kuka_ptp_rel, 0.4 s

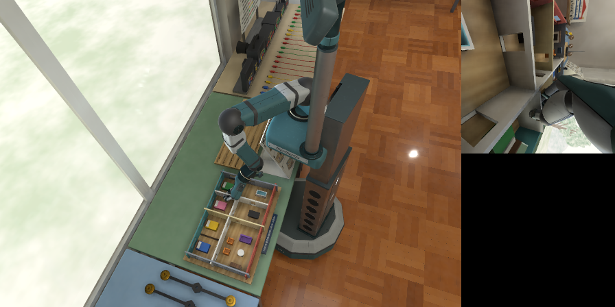R joints -66 74 124 -69 -62, 253 375 848, 66 18 -73, -35 93 -9, 0, tips 15 40 124, 21 55 126, 4 55 125. Torso joints 828. Base. Camera -292 840 2203, 41 -41 -82, -82 -56 -12

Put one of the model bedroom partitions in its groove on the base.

PTP_REL {A1 0.19, A2 0.30, A3 0.15, A4 -0.41, A5 0.17}
GRIP(0.0)
